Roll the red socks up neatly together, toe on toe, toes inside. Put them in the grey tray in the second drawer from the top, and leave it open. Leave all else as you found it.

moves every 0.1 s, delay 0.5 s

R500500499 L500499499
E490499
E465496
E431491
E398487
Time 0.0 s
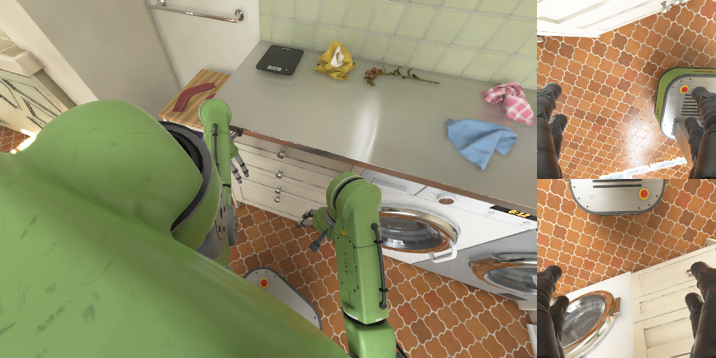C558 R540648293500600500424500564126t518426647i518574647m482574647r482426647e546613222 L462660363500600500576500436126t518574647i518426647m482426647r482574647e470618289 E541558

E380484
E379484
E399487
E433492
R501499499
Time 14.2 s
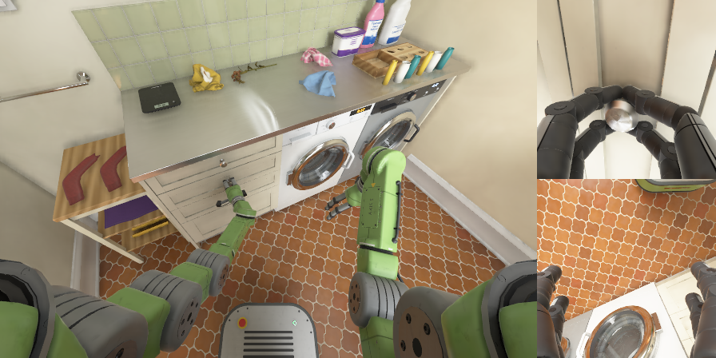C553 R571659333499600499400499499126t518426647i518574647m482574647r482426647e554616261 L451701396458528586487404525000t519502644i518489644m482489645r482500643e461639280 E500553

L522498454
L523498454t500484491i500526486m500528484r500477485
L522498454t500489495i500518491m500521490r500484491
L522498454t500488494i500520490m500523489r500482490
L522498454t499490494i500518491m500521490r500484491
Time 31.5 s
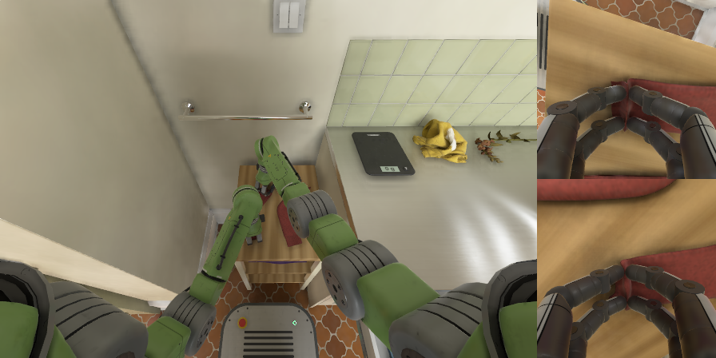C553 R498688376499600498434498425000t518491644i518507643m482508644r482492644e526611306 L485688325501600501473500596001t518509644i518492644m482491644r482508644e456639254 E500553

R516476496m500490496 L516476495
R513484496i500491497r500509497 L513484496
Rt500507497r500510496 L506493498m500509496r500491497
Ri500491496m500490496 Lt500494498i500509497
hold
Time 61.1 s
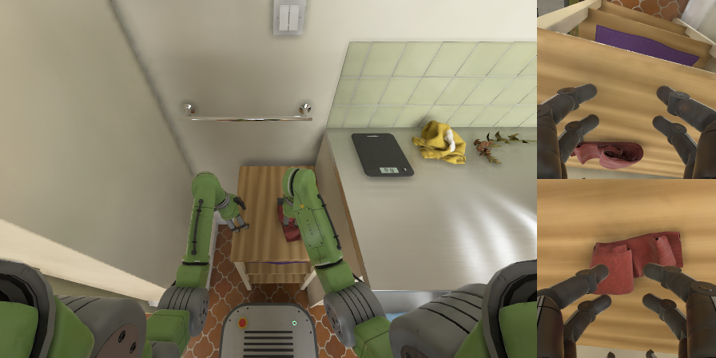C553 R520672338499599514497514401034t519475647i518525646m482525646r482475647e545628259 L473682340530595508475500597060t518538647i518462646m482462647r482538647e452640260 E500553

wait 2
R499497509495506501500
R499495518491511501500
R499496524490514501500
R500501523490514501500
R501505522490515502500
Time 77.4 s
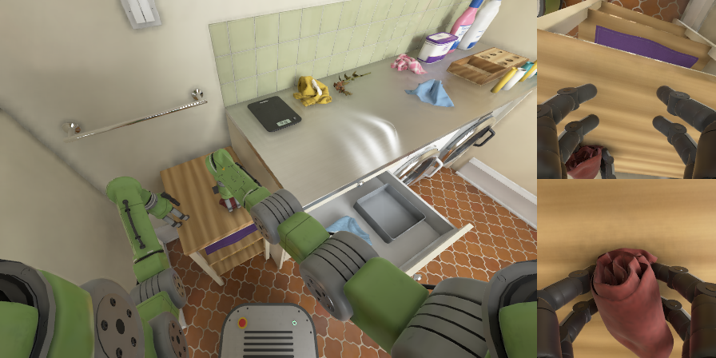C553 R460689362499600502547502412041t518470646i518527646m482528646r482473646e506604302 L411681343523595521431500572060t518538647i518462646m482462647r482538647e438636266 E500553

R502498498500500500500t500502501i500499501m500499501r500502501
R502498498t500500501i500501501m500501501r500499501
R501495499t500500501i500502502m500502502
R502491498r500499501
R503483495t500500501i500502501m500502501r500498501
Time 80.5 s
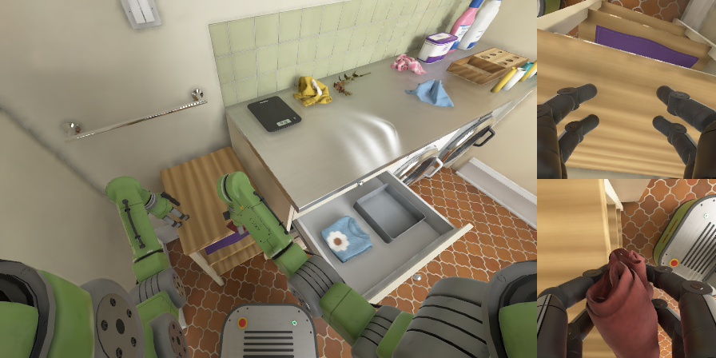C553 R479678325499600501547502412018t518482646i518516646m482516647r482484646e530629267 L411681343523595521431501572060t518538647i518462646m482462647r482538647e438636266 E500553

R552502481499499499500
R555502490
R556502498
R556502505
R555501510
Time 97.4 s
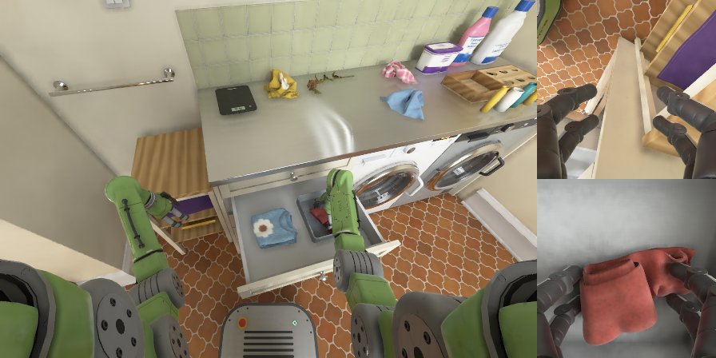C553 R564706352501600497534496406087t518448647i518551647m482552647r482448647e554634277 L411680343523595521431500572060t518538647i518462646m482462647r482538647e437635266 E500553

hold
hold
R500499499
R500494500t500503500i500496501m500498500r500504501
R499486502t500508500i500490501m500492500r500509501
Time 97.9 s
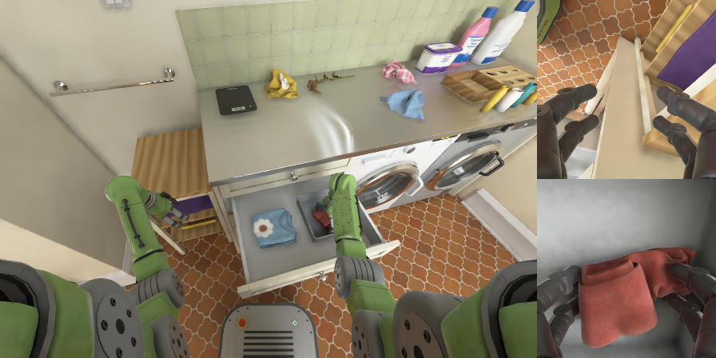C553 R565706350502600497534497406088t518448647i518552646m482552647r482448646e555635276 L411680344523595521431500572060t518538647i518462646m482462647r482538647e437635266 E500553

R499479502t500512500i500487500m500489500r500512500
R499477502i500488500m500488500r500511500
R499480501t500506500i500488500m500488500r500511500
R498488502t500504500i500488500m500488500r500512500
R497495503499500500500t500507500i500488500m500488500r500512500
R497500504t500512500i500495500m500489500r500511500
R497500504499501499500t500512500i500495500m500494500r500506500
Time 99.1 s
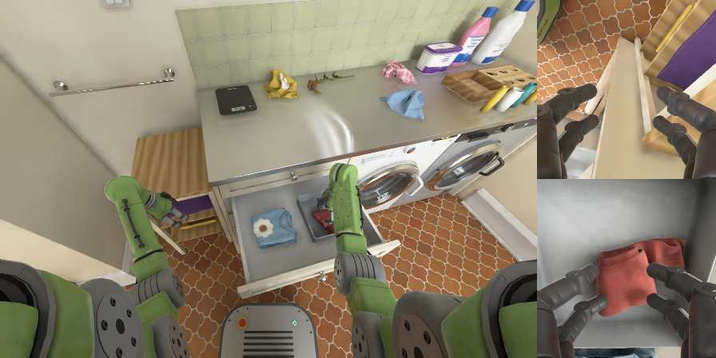C553 R563697352502600496534495406042t518470647i518528647m482527647r482473647e554632279 L411680343522595521431500572060t518538647i518462646m482462647r482538647e437635266 E500553

R497500503499500500500t500501500i500502500m500502500r500498500
R496500504499501500500i500503501
R496500504499501499500
R497499504m500503501
R497500503499500500500
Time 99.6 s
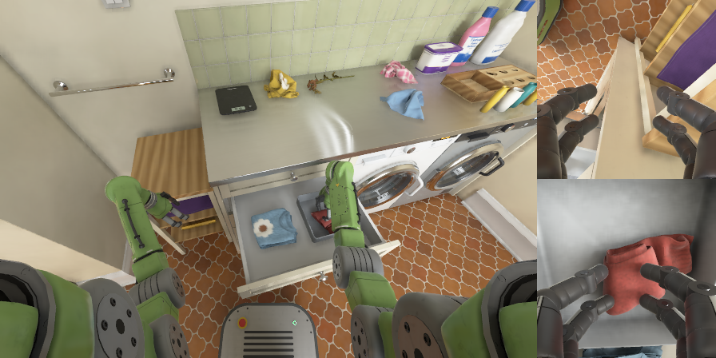C553 R561697355502600494533493406031t518475646i518522646m482521646r482478646e553631282 L411680343522595521431500572060t518538647i518462646m482462647r482538647e437635266 E500553

R496500503499501500500
R496500504
R498504502
R500509500500500500500
R500513499
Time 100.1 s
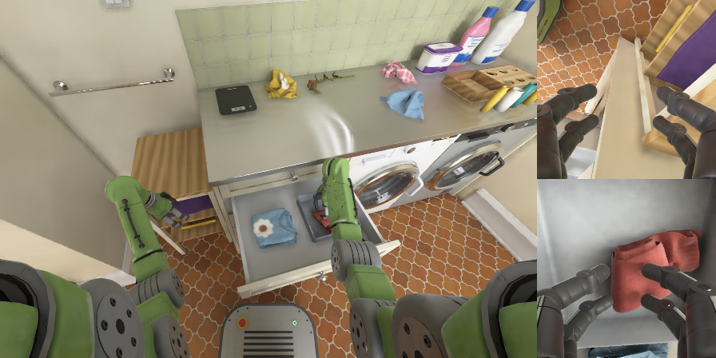C553 R559697357503600492532491406031t518476646i518523646m482524646r482476646e553629286 L411680343522595521431500572060t518538647i518462646m482462647r482538647e437635266 E500553

R501514499
R500514499
R500512499
R500508499
R501506499t500502500i500498500m500497500r500502500
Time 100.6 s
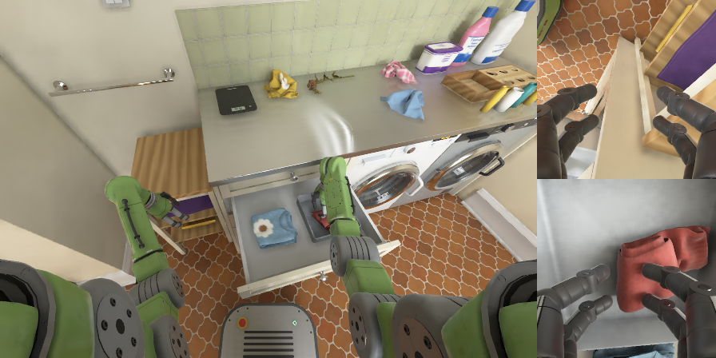C553 R558700358503599490531490405031t518476646i518523646m482524647r482476646e552629288 L411680343522595521431500572060t518538647i518462646m482462647r482538647e437635266 E500553

R501505497i500497500m500496499r500503500
R501504496499500500500t500506499i500492499m500491498r500508498
R502504495t500503500i500497501m500496500r500503500
R502504496t500504501i500498502m500497501r500503501
R502504496t500503501i500498502m500498501r500502501
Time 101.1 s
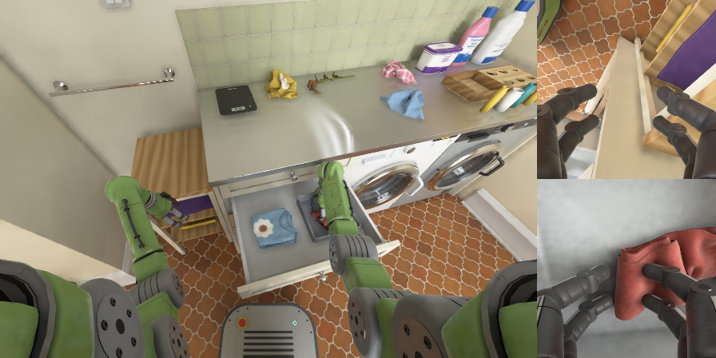C553 R558705359504599490531490405031t518476646i518523646m482524647r482476646e553630289 L411680343523595521431500572060t518538647i518462646m482462647r482538647e437635266 E500553

R502504495499500500500t500504501m500497501r500504501
R502504494t500504500i500497501m500496501r500505500
R502505495498500500500t500506500i500497501m500496501r500505500
R502505495m500496500r500505499
R502504494498500500500i500498501m500497500r500504500
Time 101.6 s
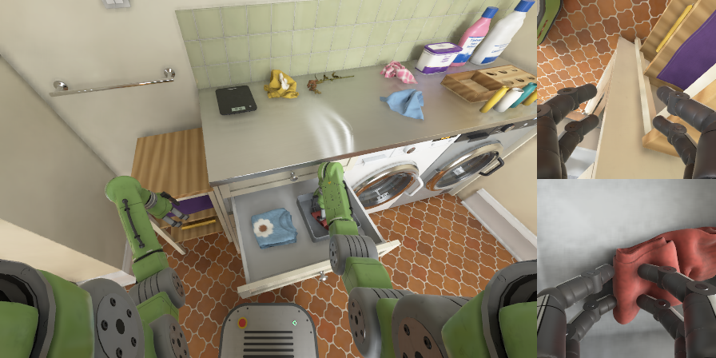C553 R559705358504599489531488406021t518482647i518519645m482518646r482481646e553630289 L411680344523595521431500572060t518538647i518462646m482462647r482538647e437635266 E500553

R502503496500502501500i500498501
R503501499503504502500i500498501
R505499502505508502500t500504499i500501501r500503499
R506498504505511501500t500507497i500495498m500492497r500508496
R508497508505515501500t500510496i500491496m500488495r500512495
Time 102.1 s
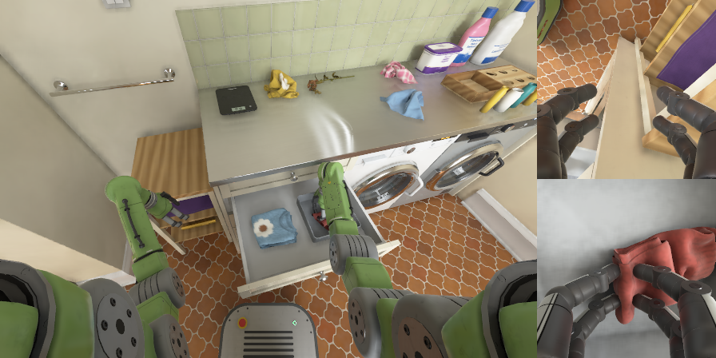C553 R559705357505599487530486406011t518487647i518514645m482512646r482487647e553630289 L411680344523595521431500572060t518538647i518462646m482462647r482538647e437635266 E500553

R509496510505518501500t500507497i500492497m500490496r500510496
R510497511506519501500i500494498m500492497r500508497
R509498510506520500500t500505498
R510499509506520500500m500493497
R510499509506519499500r500507497
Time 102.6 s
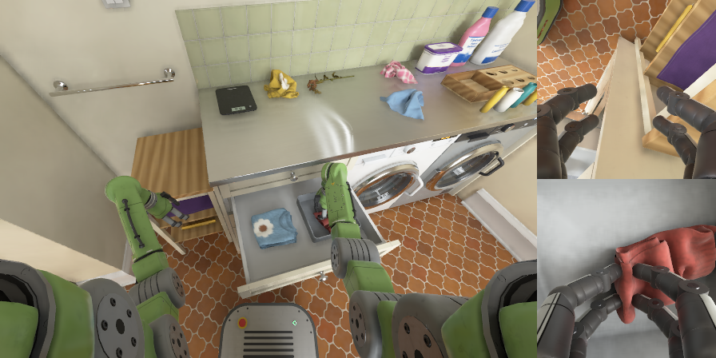C553 R561704358502600492519492402007t518490647i518513646m482511646r482489646e554631287 L411680343523595521431500572060t518538647i518462646m482462647r482538647e437635266 E500553

R509500509505519499500i500495499m500493498
R509500509505519499500t500504498r500507498
R509500508505519498500
R509500507505520498500i500496499m500494498r500506498
R509500506503520498500t500504499
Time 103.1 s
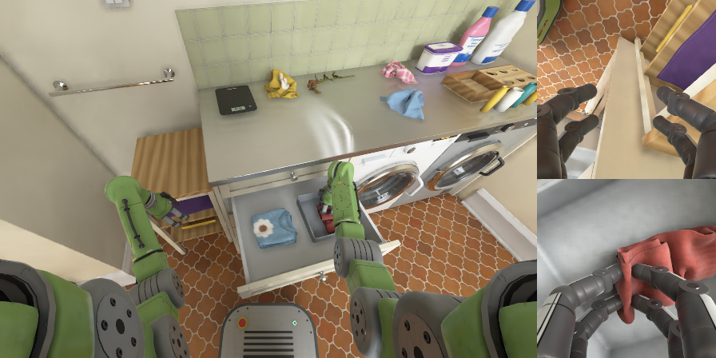C553 R565703364500600501484501401005t518491646i518512645m482511646r482490646e556632287 L411680343522595521431500572060t518538647i518462646m482462647r482538647e437635266 E500553

R509499506502519499500t500503499i500497499m500495498r500505498
R509500506501519500500m500496498
R509500505500519500500i500498500m500496499r500504499
R507500504500515500500t500502499i500499500m500497499r500503499
R505500502500510500500
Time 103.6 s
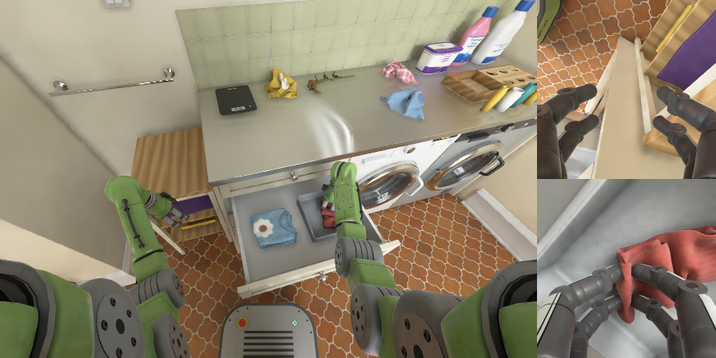C553 R570703368505600508452510413005t518491646i518512646m482511646r482490647e556632287 L411680343522595521431500572060t518538647i518462646m482462647r482538647e437635266 E500553

Ri500499500m500497499
Rm500498499r500502499
hold
Rt500501500i500499500
hold
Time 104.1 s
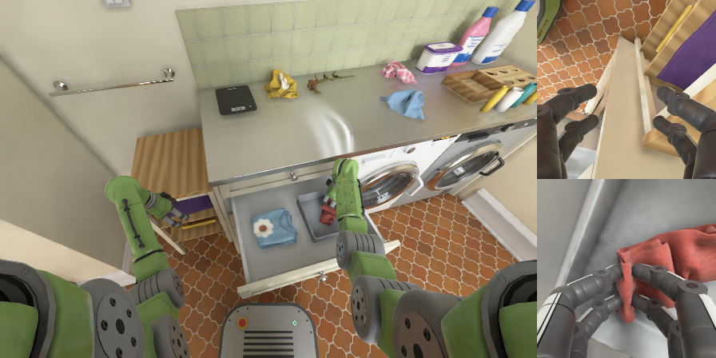C553 R574703371508599507428510431006t518491647i518513646m482511647r482489647e558630291 L411680343522595521431500572060t518538647i518462646m482462647r482538647e437635266 E500553

R500499500501500500500t500502499m500497499r500503499
R501496500506498498500
R502492500512495496500t500502499r500502499
R501490499515493495500m500498500
R501489499516493494500m500497499r500503499
R500490499517494493500
R500491499517496493500
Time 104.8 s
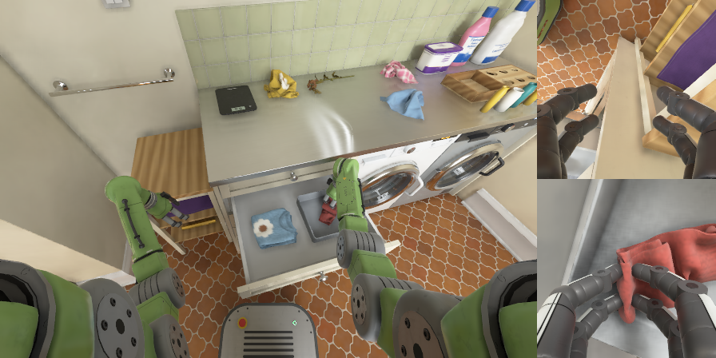C553 R574703372509599510427513433006t518491647i518513646m482511646r482489647e557631290 L411680343522595521431500572060t518538647i518462646m482462647r482538647e437635266 E500553

R498491496516496493500
R497490492516496493500
R494490487515496492500r500502499
R491491484514496492500
R490493483512496493500
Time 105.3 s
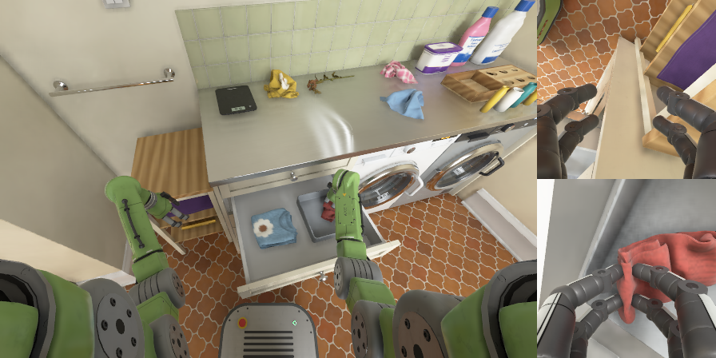C553 R575698372516591537437539432007t518491646i518513646m482511646r482489647e554639273 L411680343522595521431500572060t518538647i518462646m482462647r482538647e437635266 E500553

R490496482509495494500
R490499483506495495500r500503499
R490502484504494495500
R490505484502494495500
R491508484499494495500
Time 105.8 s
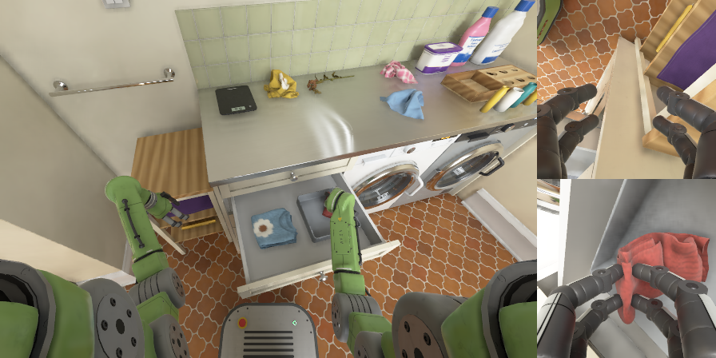C553 R572693367524577559448562441006t518491646i518513647m482511646r482489647e551644253 L411680343523595521431500572060t518538647i518462646m482462647r482538647e437635266 E500553

R492510485498494494500
R492511486497494494500
R493512487497495493500
R493510490497495493500i500499499m500498499
R496507493497497496500t500494500i500505500m500505500r500495500
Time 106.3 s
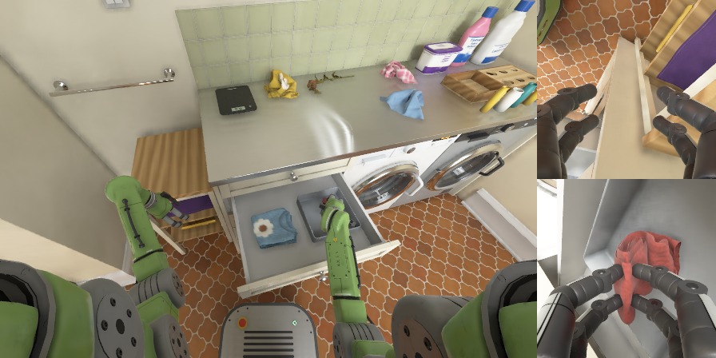C553 R567694359524572566460569439006t518491646i518513647m482511646r482489647e550645241 L411680344522595521431500572060t518538647i518462646m482462647r482538647e437635266 E500553

R499502497497499500500t500481501i500516501m500518501r500483501
R500499499495500502500t500476500i500523500m500525500r500475500
R500498499491500504500t500478500i500520500m500522500r500478500
R500498498487500505500
R500498497485500506500
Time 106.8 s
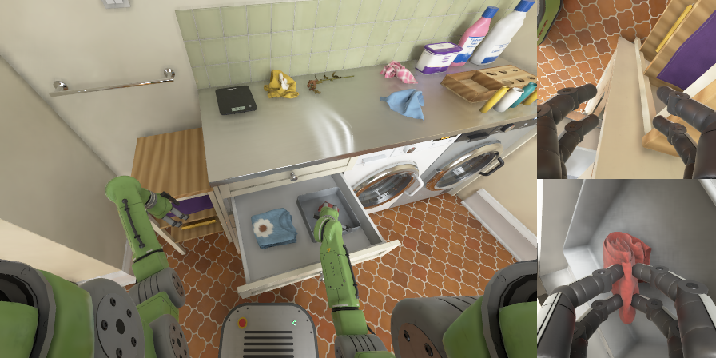C553 R563699354526572564473569433008t518490646i518514646m482512646r482488647e551645237 L411680344522595521431500572060t518538647i518462646m482462647r482538647e437635266 E500553

R499498496485500507500
R499498496485500506500
R498498495487500505500
R498498495490500504500
R498497494492500504500
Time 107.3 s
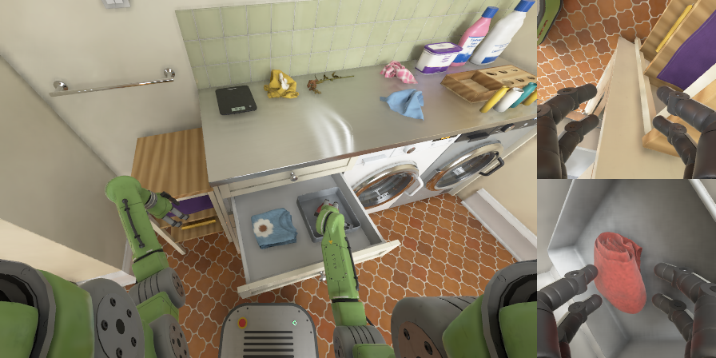C553 R563699353521583551469555422059t518462647i518537647m482537647r482463647e550644244 L411680344522595521431500572060t518538647i518462646m482462647r482538647e437635266 E500553

R498496494493500503500
R498495494493500503500
R498493494492500503500
R499488495491500504500
R500481498491500504500
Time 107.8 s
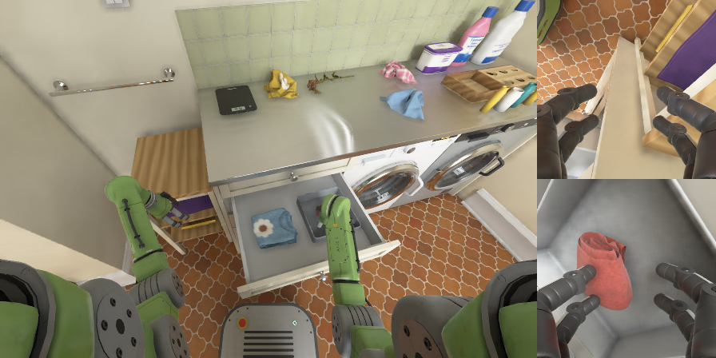C553 R562699350513593533465536413060t518462647i518538647m482538647r482462647e551643252 L411680343522595521431500572060t518538647i518462646m482462647r482538647e437635266 E500553

R502469504491500504500
R506461513491500503500
R512472527492500503500
R515490535492500503500
R511500526
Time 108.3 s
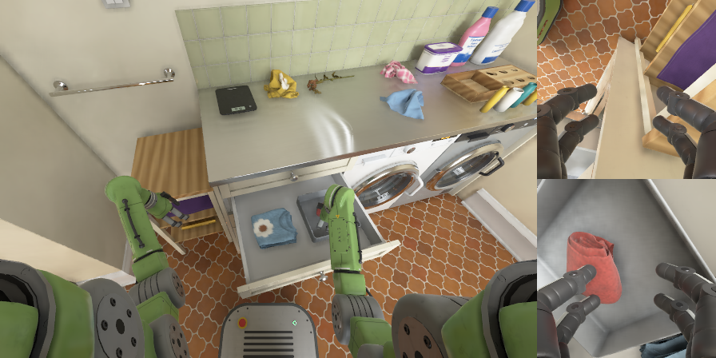C553 R561694347508598520464521409060t518462647i518538647m482538647r482462647e551640258 L411680343522595521431500572060t518538647i518462646m482462647r482538647e437635266 E500553

hold
hold
hold
hold
hold
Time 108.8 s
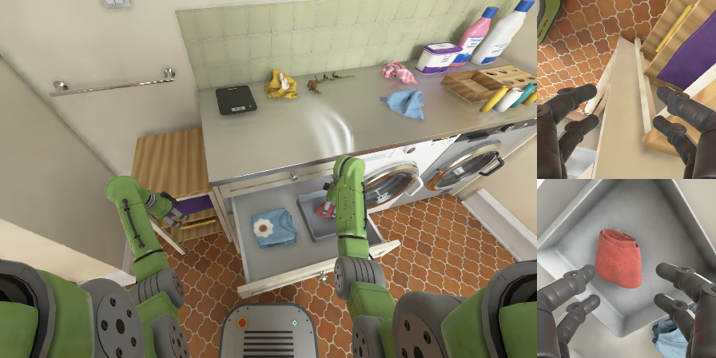C553 R565684358502600506463507407060t518462647i518538647m482538647r482462647e555632278 L411680343522595521431500572060t518538647i518462646m482462647r482538647e437635266 E500553

hold
R500501500
hold
hold
hold
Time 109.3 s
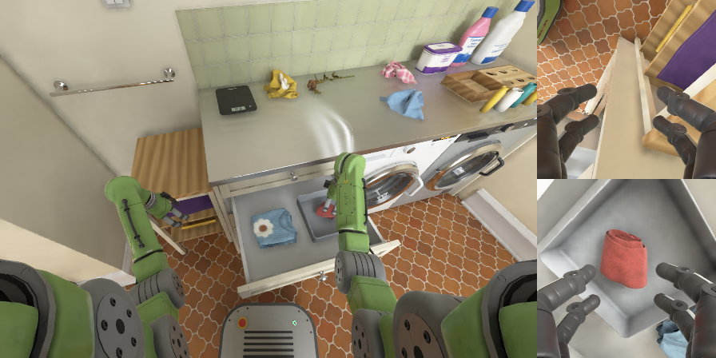C553 R565684359503600507463507407060t518462647i518538647m482538647r482462647e555632279 L411680343522595521431500572060t518538647i518462646m482462647r482538647e437635266 E500553

R503484495499499500500t500495500i500505500m500505500r500495500
R506469491498498500500t500489500i500511500m500511500r500489500
R510461488499497501500t500484500i500516500m500516500r500484500
R514463485498497501500t500483500i500518500m500518500r500482500
R519465484498497501500t500484500i500518500m500518500r500482500
R521468484498497500500t500485500i500518499m500518499r500482499
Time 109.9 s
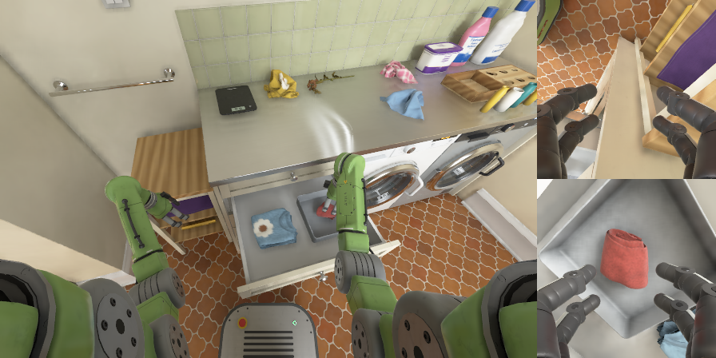C553 R565684359503600507463507407060t518462647i518538647m482538647r482462647e555632278 L411680343522595521431500572060t518538647i518462646m482462647r482538647e437635266 E500553

R525472483498497500500t500488500i500515499m500515499r500485499
R527474481497498500500e508477495 Le500501501
R530476481497498501500t500494500i500504500m500504500
R531478480498497501500t500496499
R532481480498497500500
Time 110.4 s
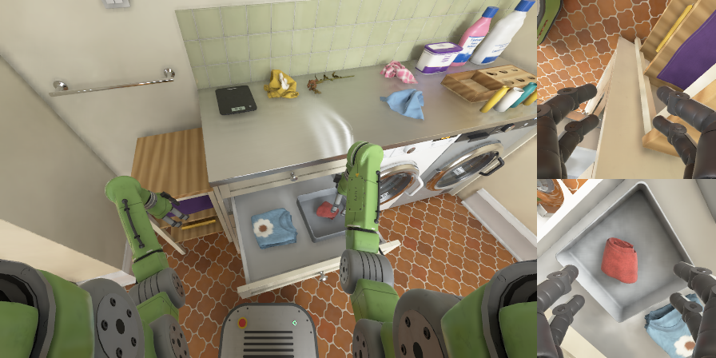C553 R573664352501600505468505405113t518436647i518564647m482565647r482436647e557625277 L411680343523595521431500572060t518538647i518462646m482462647r482538647e437635266 E500553

R530483481498497500500
R520490488
hold
hold
hold
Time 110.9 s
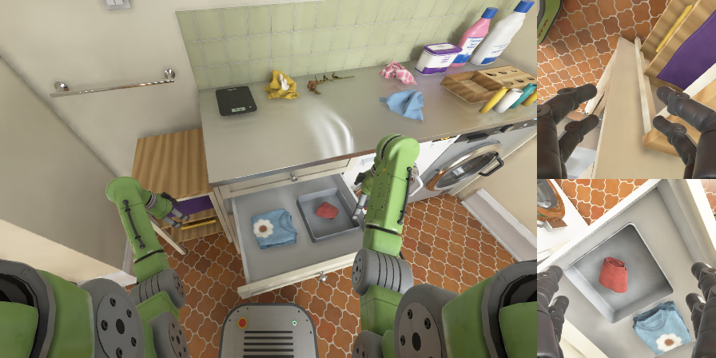C553 R587654342500600502473502404126t518426646i518574646m482574646r482426646e561616273 L411681343523595521431500572060t518538647i518462646m482462647r482538647e437636266 E500553

hold
hold
hold
R500499499
hold
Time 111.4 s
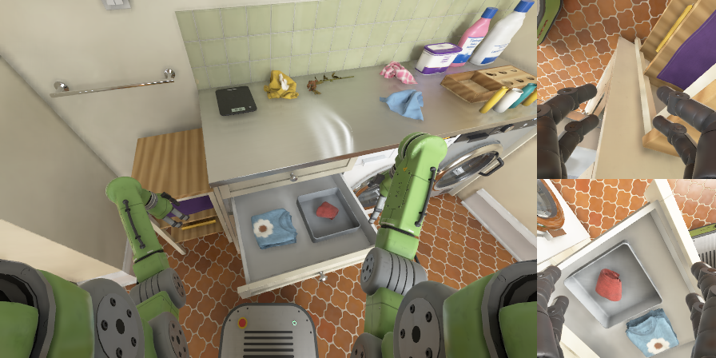C553 R593651339500600500474500403126t518426646i518574646m482574646r482426646e563614272 L411681343522595521431500572060t518538647i518462646m482462647r482538647e437636266 E500553

hold
hold
hold
hold
hold
